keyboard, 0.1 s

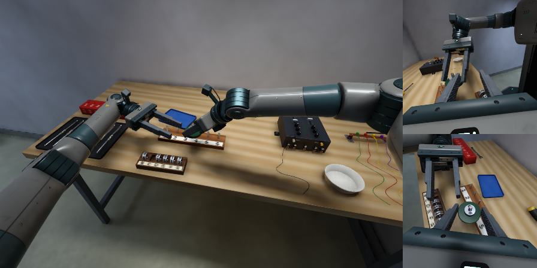R -33 441 562, -52 71 47, 67 0 74, 69. L -102 413 524, 89 16 -43, -43 0 -90, 59. Camera 554, 0 64 77, 100 0 0

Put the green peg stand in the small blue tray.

R> a5 f2 w21 e2 x12 L> a2 j1 z5
